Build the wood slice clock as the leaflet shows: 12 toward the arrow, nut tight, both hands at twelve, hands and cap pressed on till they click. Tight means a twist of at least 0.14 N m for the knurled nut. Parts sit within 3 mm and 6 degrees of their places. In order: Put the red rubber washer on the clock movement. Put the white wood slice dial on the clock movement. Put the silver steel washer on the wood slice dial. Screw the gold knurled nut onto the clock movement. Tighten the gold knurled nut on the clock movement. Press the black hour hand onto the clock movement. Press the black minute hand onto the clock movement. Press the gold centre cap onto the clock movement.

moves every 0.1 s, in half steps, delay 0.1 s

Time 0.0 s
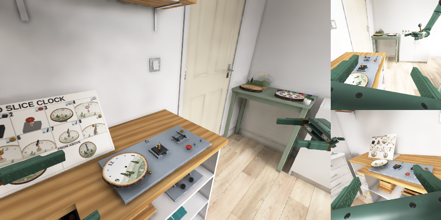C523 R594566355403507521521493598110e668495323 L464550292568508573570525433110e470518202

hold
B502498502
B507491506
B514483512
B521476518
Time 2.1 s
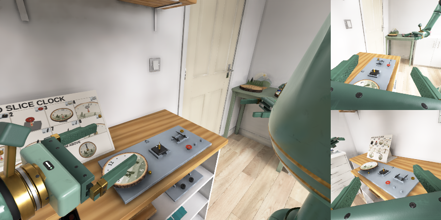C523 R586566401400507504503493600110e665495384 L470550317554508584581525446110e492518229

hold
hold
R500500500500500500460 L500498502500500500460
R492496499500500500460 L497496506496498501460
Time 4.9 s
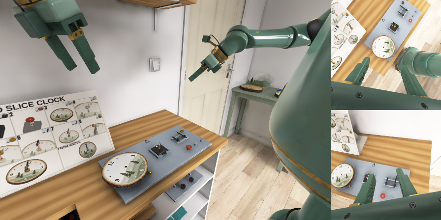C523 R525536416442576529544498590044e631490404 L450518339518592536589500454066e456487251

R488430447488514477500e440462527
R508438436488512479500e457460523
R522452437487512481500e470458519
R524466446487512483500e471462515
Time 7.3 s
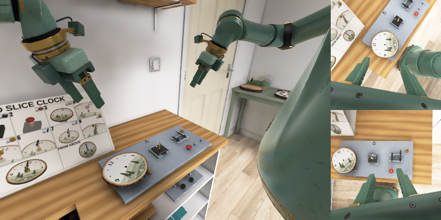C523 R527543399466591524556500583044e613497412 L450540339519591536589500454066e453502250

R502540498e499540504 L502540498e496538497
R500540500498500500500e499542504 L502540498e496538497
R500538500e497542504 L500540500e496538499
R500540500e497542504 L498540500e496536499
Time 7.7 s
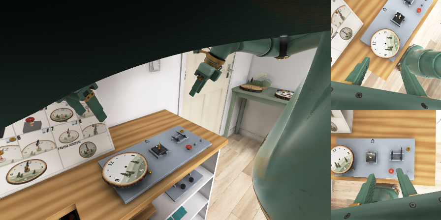C523 R527552399466591523556500583044e613506413 L451550339519591536589500454066e452511249

R500540500e497540504 L500538500e496536499
R502538498e497538506 L502538500e496536499
R502536498e497540506 L500538500e494536499
R500542500e497544506 L500542500e494540499
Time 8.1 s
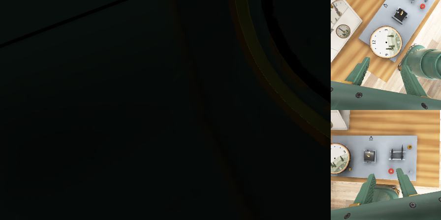C523 R527561399466591523556500583044e613515414 L450559339519591536589500454066e451519249

R500544502e497544506 L500544498e496542499
R500542500e497542506 L500540498e496538499
R502538498e497540506 L500538500e494536499
R502540498e497542506 L502540500e494538499
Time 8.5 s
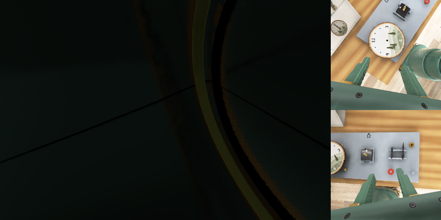C523 R527572399466591523556500583044e612525415 L450569339519591536589500454066e450528249

R500540500e495544507 L502540500e494538499
R500540500e495544507 L500540500e494538499
R500542500e495544507 L500542500e494540499
R500542500e495544507 L500542498e494540499
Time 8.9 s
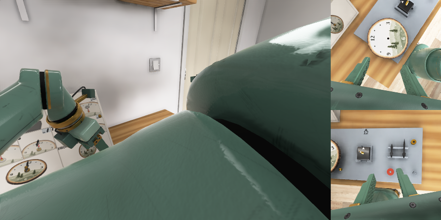C523 R527580399466591523556500583044e611534417 L450577339519591536589500454066e449536249

R500542500e495544507 L500540498e494540499
R500538500e495542507 L500538500e494538501
R500538498e494540509 L500538500e494536501
R502540498e494542509 L500540500e494538499
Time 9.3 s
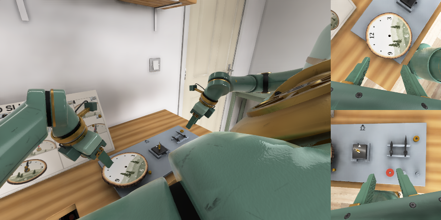C523 R527590399466591523556500583044e610544419 L450588339519591536589500454066e447545248

R502540500e494544509 L500540500e494540499
R500540500e492544509 L500540500e494538499
R500540500e492542509 L500540498e494536499
R500538498e494542509 L502538498e494536499
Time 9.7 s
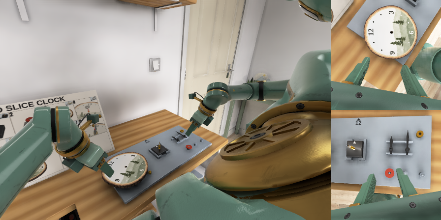C523 R527599399466591523556500583044e609554421 L450597339519591536589500454066e446553248

R502538498e494542509 L502538500e492536499
R502534500e492538513 L500534500e492536499
R500528500e489532514 L500528498e490534498
R500520498e492522511 L500520498e494524499
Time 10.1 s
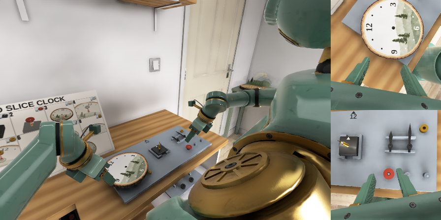C523 R527606399466591523556501583044e608562424 L450603339519591536589500454066e444561248

R500512498e495512505 L502510500e496512499
R502504498502500500500 Le498504498
L500502498
hold
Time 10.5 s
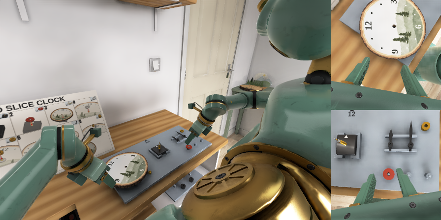C523 R527607399466591524556500583044e607563424 L450604339519591536589500454066e444563248

hold
hold
R500506502
R497512504498498498500e502496502
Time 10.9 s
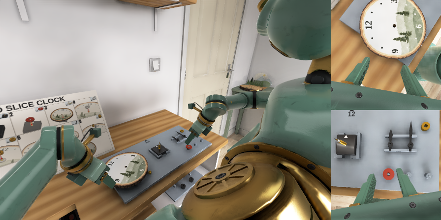C523 R527608399466591524556500583044e607564424 L450605339519591536589500454066e444563248

R497522506496494497500e502492502
R497530506496492497500
R500530502
R500524500
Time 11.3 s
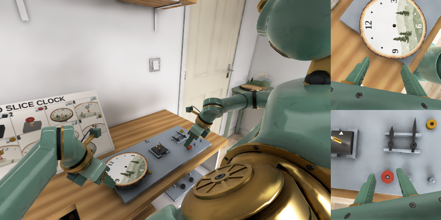C523 R526614400467592520553500585044e608564424 L450605339519591536589500454066e444563248

R500518500
R500512498
hold
hold
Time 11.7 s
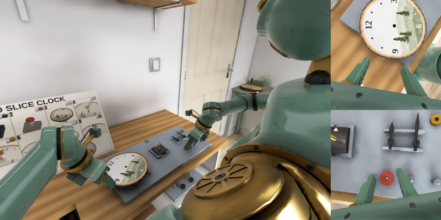C523 R526616400467592520553500585044e608566424 L450605339519591536589500454066e444563248

R502498500500500500481
hold
hold
hold
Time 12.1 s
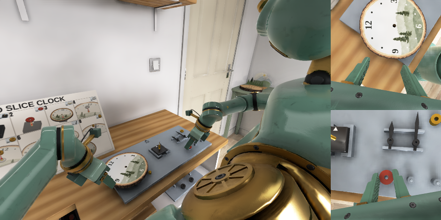C523 R526616400467592520553500585027e609565424 L450605339519591536589500454066e444563248

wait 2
R500490500
R498480500
R489466496
R473454491
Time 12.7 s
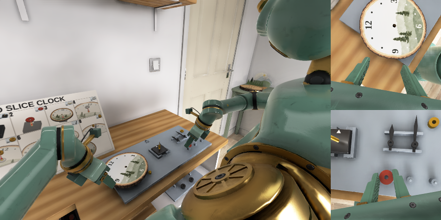C523 R525612400467592520553501585027e607563424 L451605339519591536589500454066e444563248

R446452482e429458507 L500500500502500500500
R423460476e406448503
R415472474e400458490
R419486475e413470484
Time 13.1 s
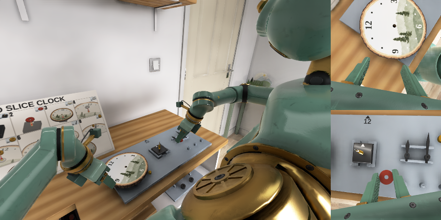C523 R510604395467592520553500585027e589554424 L450605339519591536589500454066e444563248

R435494478e430474483 L502498498
R450498483
R465500489
R479500492
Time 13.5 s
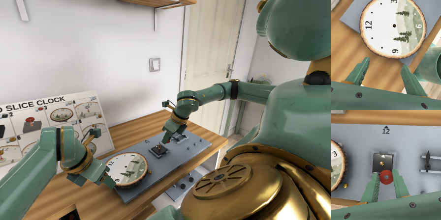C523 R498603391467592520553500585027e576551421 L450605338519591536589500454066e444563247

hold
hold
R500500500
R500500500
hold
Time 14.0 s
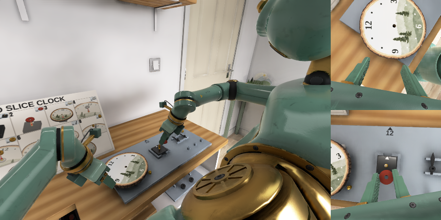C523 R497603391467592520553500585027e575551420 L450605339519591536589500454066e444563247

R500500502
R495498505
R488498510
R482500511
R482504511
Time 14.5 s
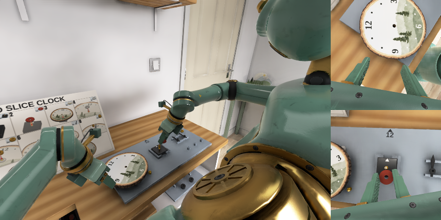C523 R495603392467592520553500585027e574551420 L450605339519591536589500454066e444563247

R484506509
R491514506
R498520502
R502524500
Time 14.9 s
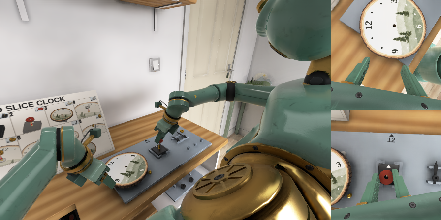C523 R492606394467592520553500585027e573553419 L450605338519591536589500454066e444563247

R502524500
R500524500
R500522500e498502498
R502520498e498494500
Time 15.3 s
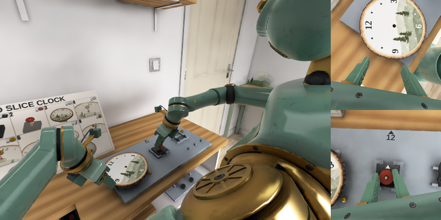C523 R492611394467592520553500585027e573556419 L450605339519591536589500454066e444563247

R502514498e498496500
R500508500
R500504500
hold
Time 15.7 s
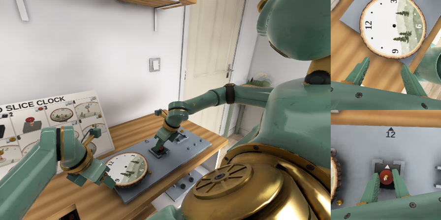C523 R492614394467592520553500585027e573555419 L450605339519591536589500454066e444563247

R500500498500500500513
hold
hold
hold
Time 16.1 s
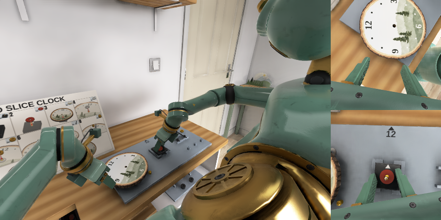C523 R492615394467592520553500585040e573555419 L450605339519591536589500454066e444563247

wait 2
R502496500
R502494500
R500490500
R500484500
R498480498
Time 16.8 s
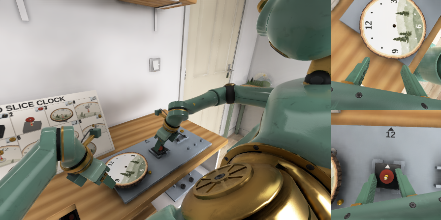C523 R492613394467592520553500585040e573554419 L451605339519591536589500454066e444563247

R494478497500496500500
R485480493500478500500
R479484490500460500525
R478488486500448500500
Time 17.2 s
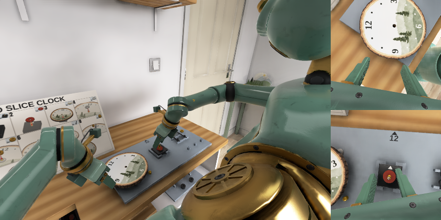C523 R489609393465592516543500590040e573552419 L450605338519591536589500454066e444563247

R478490486500444502500
R478492486500442502500
R476492485500442502500
R476494485500442502500
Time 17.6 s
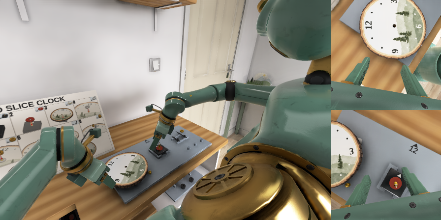C523 R484607390461592500501500600065e572551419 L451605339519591536589500454066e444563247

R478496486500442500500
R480496486500442500500
R480496486500442502500
R481498484500442502500
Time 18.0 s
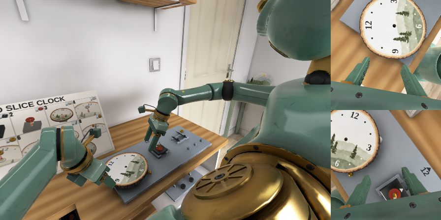C523 R479606387465592483457501590065e568551417 L450605339519591536589500454066e444563247

R480500486500442502500
R482502488500446502500
R484502489502452502500
R487502492502460502500
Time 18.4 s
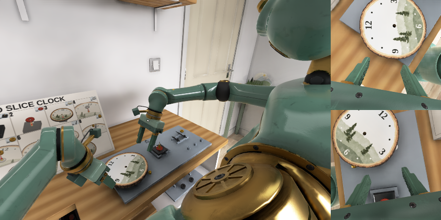C523 R474607384475591468421500561065e560550412 L450605339519591536589500454066e444563247

R491502492500468500500
R497502495500480500500
R498502498500488500500
R500500498500494500500
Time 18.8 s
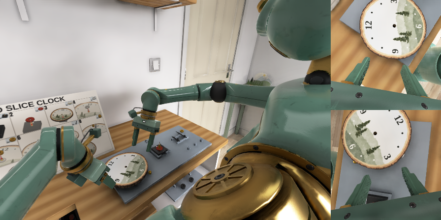C523 R473607383481591464412500547065e556550408 L450605339519591536589500454066e444563247

hold
hold
hold
R500504500504500499500 L502504500496500501500
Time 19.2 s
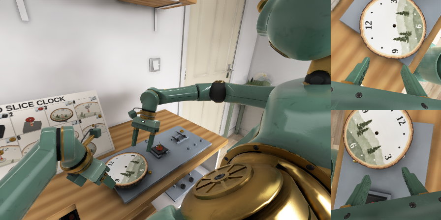C523 R473607383481591464411500546065e556550408 L450605339519591536589500454066e444563247

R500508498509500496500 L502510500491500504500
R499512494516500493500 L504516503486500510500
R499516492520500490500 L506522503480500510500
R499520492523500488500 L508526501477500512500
